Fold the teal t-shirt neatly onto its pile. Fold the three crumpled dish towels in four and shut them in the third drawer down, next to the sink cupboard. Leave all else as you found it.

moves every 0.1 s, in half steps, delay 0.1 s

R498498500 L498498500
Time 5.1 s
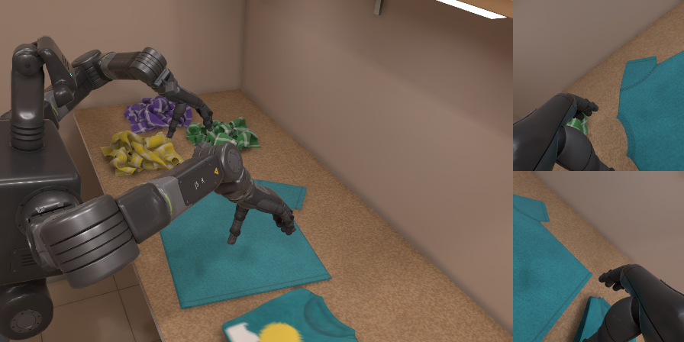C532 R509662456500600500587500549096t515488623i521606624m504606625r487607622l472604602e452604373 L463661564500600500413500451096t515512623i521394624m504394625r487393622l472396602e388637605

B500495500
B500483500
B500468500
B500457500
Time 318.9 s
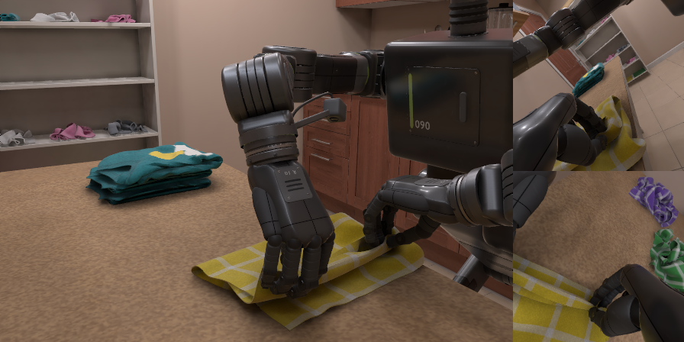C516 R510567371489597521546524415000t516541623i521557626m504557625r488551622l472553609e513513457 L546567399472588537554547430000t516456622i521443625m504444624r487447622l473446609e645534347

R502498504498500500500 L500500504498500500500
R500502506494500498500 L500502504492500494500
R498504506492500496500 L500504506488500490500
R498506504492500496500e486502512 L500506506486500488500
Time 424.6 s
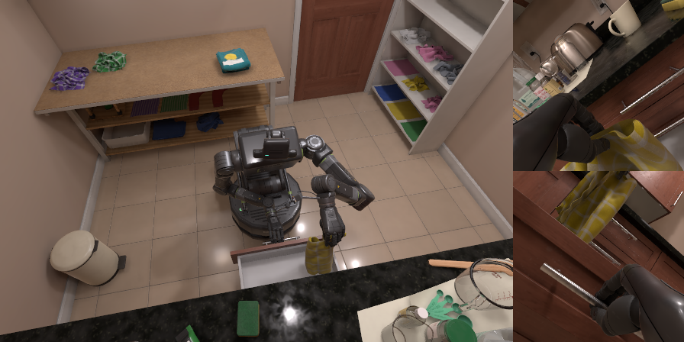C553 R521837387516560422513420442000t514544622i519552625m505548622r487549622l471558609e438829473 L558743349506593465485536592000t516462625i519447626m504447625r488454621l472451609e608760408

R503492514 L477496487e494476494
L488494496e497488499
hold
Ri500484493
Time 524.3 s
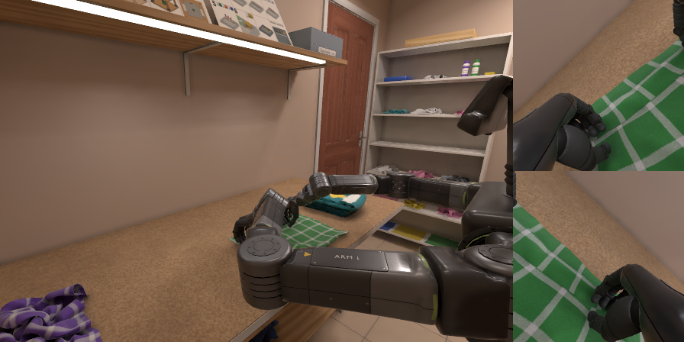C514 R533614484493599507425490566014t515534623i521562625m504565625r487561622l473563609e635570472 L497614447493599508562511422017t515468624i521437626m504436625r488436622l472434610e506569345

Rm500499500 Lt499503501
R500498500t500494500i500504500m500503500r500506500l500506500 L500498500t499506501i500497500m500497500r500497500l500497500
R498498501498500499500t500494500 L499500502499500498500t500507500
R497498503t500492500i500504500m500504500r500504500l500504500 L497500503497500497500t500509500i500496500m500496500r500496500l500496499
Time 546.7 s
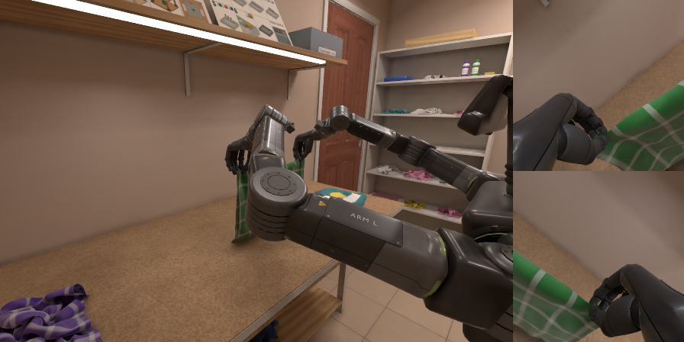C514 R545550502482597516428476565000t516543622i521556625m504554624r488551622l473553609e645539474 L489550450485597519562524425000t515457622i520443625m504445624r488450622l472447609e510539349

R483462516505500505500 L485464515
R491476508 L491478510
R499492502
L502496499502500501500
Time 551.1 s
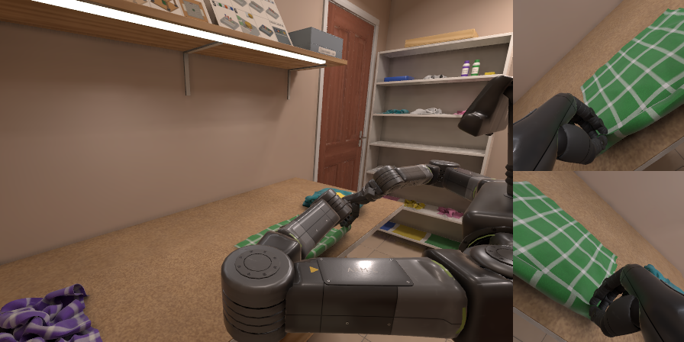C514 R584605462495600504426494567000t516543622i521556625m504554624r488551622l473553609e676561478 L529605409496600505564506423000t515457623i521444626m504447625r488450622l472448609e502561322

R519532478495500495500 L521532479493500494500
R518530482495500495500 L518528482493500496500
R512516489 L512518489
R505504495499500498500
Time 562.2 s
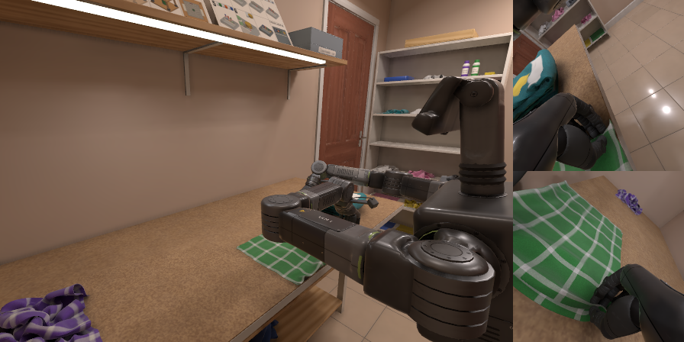C514 R552615498495600495426493434001t517543621i521557624m504560624r488559621l473560609e637571481 L587615460497600496434495425003t515457620i521441624m504438624r488441622l472439609e516565389

Ri500494498r500498500l500498500 Li499505499r500501500l500501500
R499500498t500508497m500498499 Lt501496499
Rm500497499l500499500 Lt501495499m500503500r500501500l500501500
Rr500499500 Li500505499m500503500r500501500l500501500
Lt502495499r500502500l500502500
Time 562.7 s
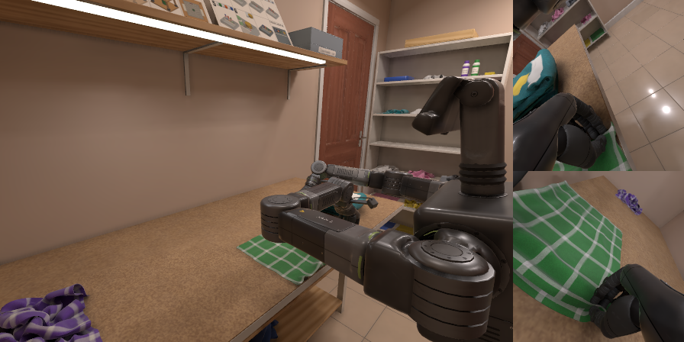C514 R552615498495600495426493434000t517543621i521557624m504558624r488556621l473558609e636571481 L587615459497600496434495425000t515456621i521442624m504441624r488443622l472441609e516565389

Rl500499500 Lt502494498i500506498m500503499
Lm500503499r500502500l500502500
Rt500508497 Li500507498
Ri500493498
Lt501493498
Li499507498m501502500r500501500l500501500
Rr500499500
R499498496t500509497 L497500495t501493497m500503499r500501500l500501500
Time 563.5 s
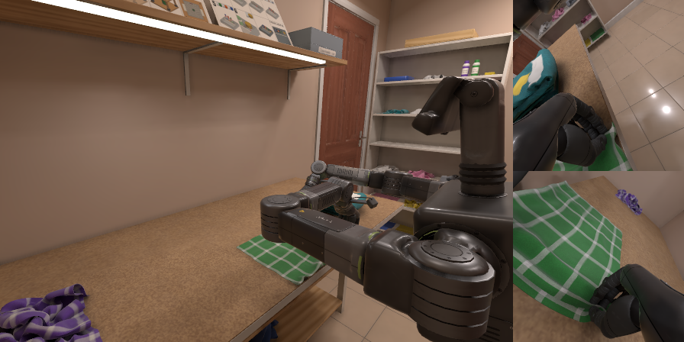C514 R552615498495600495426493434000t517543622i521557624m504558624r488555621l473557609e636571481 L587615459497600496434495425000t515456621i521443625m504443624r488446622l472444609e516565389

R496484493 L494488492t502492497i499508497r500501500l500501500
R491470489i499493498 L489472488
R487460486m501497500l500499500 L487462486
R486460484e491478502 L488460484m500501500r500501500e488474490
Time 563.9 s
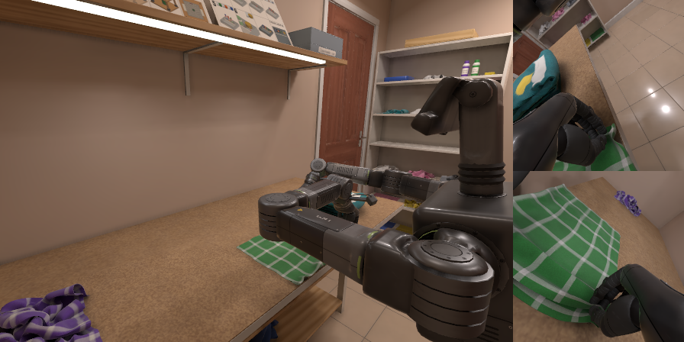C514 R550611496495600495426493434000t517543622i521557625m504557624r488554621l473557609e636570481 L585611458497600496434495425000t515455621i520443625m504446623r488447622l472445609e515564388

R486460484t500509496i499492497r500499500 L486460484
R484458483t500510496m500498499l500499500 L484460483l500501500
R481458480502500499500 L480460482502500499500
R479458477503500497500 L479456477505500495500i500509497
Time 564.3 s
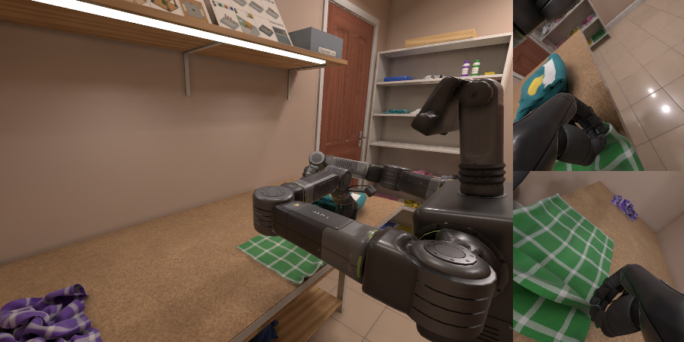C514 R547603493495600496426493434000t516543622i520557625m504556624r488553621l473555609e634565481 L582603455497600496434495425000t515455621i520443625m504446623r488447622l472445609e511558385

R476454474504500495500 L476454474505500495500
R473454471505500495500 L475454472505500495500
R471456469505500495500 L471456471506500493500
R468458466505500495500 L468458466506500493500t501492497
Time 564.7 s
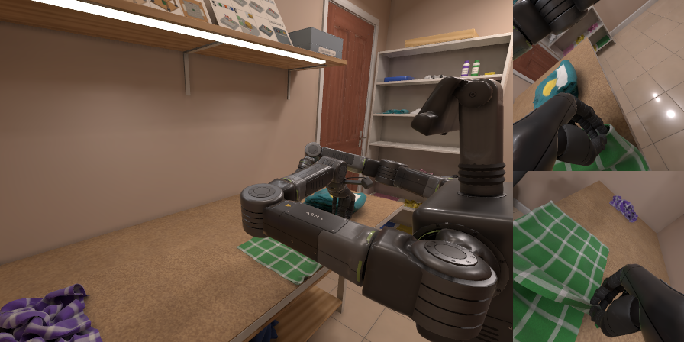C514 R542594488498600499425498433000t516543622i520557625m504556624r488553621l473555609e629561481 L577594450500600501434501425000t515456621i521443625m504446623r488447622l472446609e505556379

R463462462506500493500e460468488 L463462462505500495500e464492452
R460466457504500493500e456468485 L460464459505500495500e463494448
R455468454504500495500 L457468454506500493500m500501500e461502441
R452472451505500495500 L452474451506500493500e461510435
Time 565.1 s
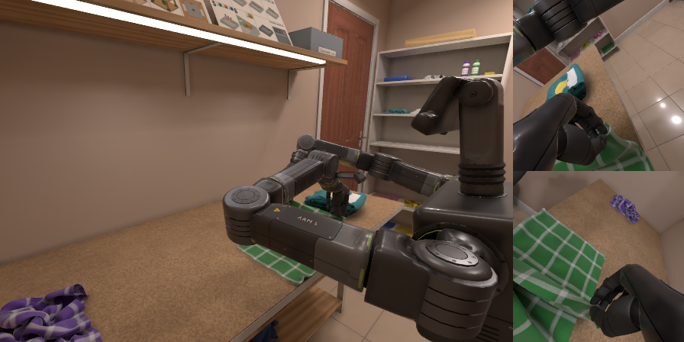C514 R534586480503600502425504433000t516543622i520557625m504556624r488553621l473555609e621554478 L569586442504600506434507425000t515455621i521443625m504446623r488447622l472446609e497554369

R450480450507500496500 L450482450506502493500r500501500e464514431
R452490451506500493500 L452490451506502493500
R452502451506502493500 L452504451506500493500
R452514451505500495500 L454514451506500493500
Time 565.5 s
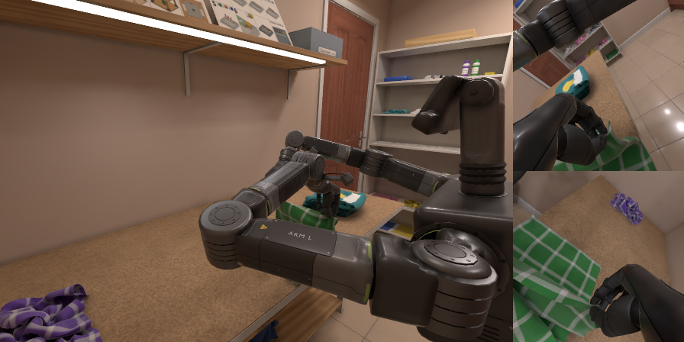C514 R523583470508599507426510434000t516543622i520557625m504556624r488553621l473555609e610549473 L558583432510599511434515426000t515455622i521443625m504447623r488448622l472446609e489557354

R455522454505500495500 L455522454505500495500
R456526456505500495500 L456526456505500495500
R460530457505500495500 L458530459505500495500
R464530460505500497500 L461530462505500495500
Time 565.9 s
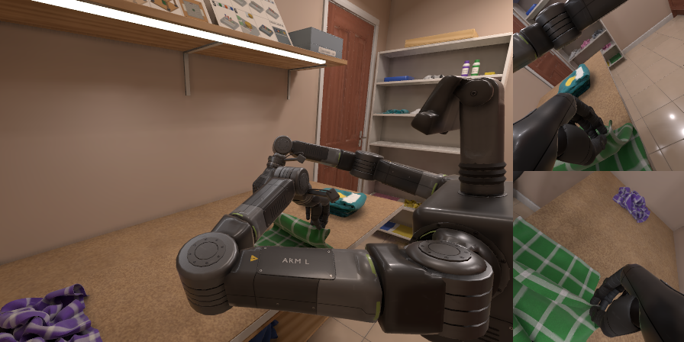C514 R512588460512599511426516434000t516543622i520557625m504556624r488553621l473555609e599550467 L548588422514598516435521427000t515455622i521443625m504447623r488448622l472446609e484564337

R466528465503500497500 L468528466504500495500
R470528468503500497500e463504469 L471530469503500497500
R473530471 L473530471503500497500e501514446
R476528474502500499500 L477530473503500497500
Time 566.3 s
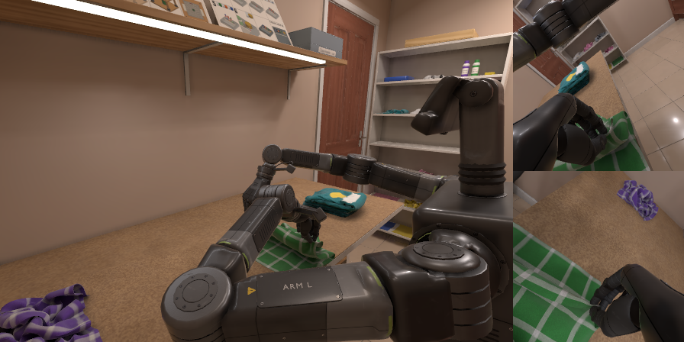C514 R505595453515598513427520435000t516543622i520557625m504556624r488553621l473555609e590552460 L540595415517597519436526427000t515455622i521443625m504447623r488448622l472446609e484571323

R480530476502500499500 L478530477
R479530477502500499500 L479532477502500499500
R481530480502500499500 L481532480503500497500
R483530480502500499500 L482530482t502492497
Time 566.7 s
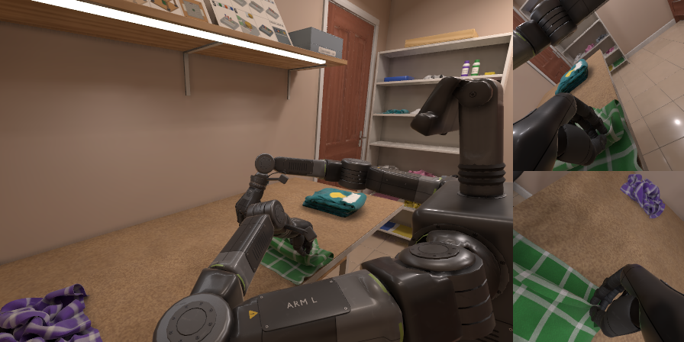C514 R500601449516598514427522435000t516543622i520557625m504556624r488553621l473555609e584554455 L535601411519596521437528428000t515455622i521443625m504447623r488448622l472446609e485574313

R485532481502500499500 L484530483502500499500
R487528486502500499500 L487528486
R494516492 L493518490l500501500
L499504496500500500500
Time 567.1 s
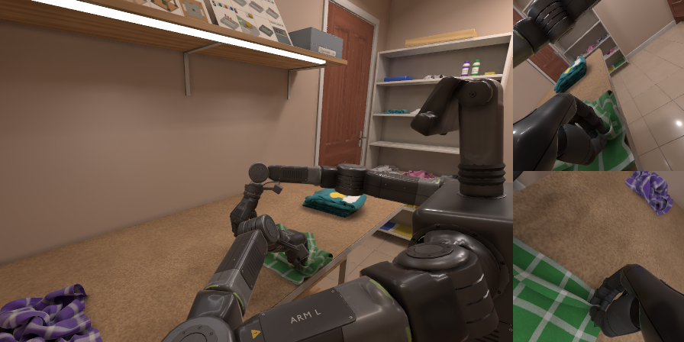C514 R496609445518597516427524436000t516543622i520557625m504556624r488553621l473555609e580558449 L531609407520595523437531429000t515455622i521443625m504447623r488448622l472446609e486576306

hold
hold
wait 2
L504498501
R504496499 L505498504
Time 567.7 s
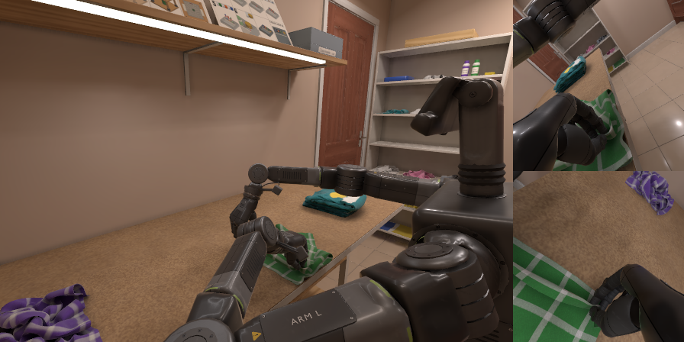C514 R496609445518597516427524436000t516543622i520557625m504556624r488553621l473555609e579558449 L531609406520595523437531429000t515455622i521443625m504447623r488448622l472447609e487577305

hold
hold
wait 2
R501498496498500501500t501507498i500493498m500499500
R498500493495500505500t501506498i500494498
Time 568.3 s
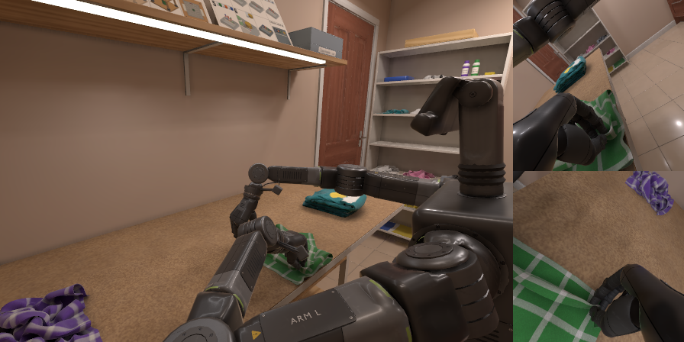C514 R496609444518597516427524436000t516543622i520557625m504556624r488553621l473555609e580558449 L531609407520595523437531429000t515455622i521443625m504447623r488448622l472447609e486577306

R496502493494500507500t500502499i500496499m500501500r500501500l500502500
R495502495496500507500t499496501i500500499m500502501r500505500l500505500
R496500493496500505500t499489502i500505500m500506501r500508500l500508500
R496500493495500505500i500504501m500504501
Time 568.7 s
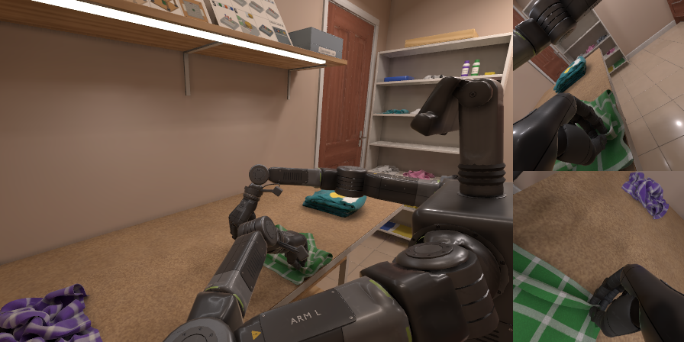C514 R494610443514598513427519435000t516542622i521557625m504557625r488555621l473557609e580560450 L531609407520595523437531429000t515455622i521443625m504447623r488448622l472447609e486577306

R496502493494500507500t500489501i500508501m500507500r500508500l500507500
R494502492493500509500t500496500i500502500m500502500r500503500l500503500
R494500492493500509500t500493500i500506500m500506500r500507500l500507500
R495500490493500509500t500498500i500502500m500502500r500502500l500503500
